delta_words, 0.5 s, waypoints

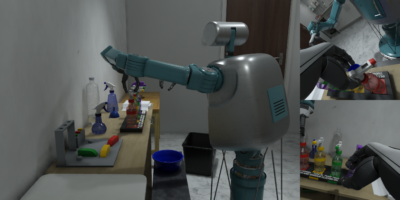R 97 275 1655, -42 77 -48, -91 -35 24, 32, tips 15 24 124, 21 70 125, 4 71 125. L -106 243 1397, 2 100 -1, -89 1 -46, 37, tips 15 -21 124, 24 -73 126, 6 -73 125. Base. Camera 1225, 0 21 98, 100 2 0

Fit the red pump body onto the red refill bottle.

R right 0t500500500i500500500m500500500 L up 10 away 2 ccw 48 tipleft 1 open 1t500500500i500500500m500500500
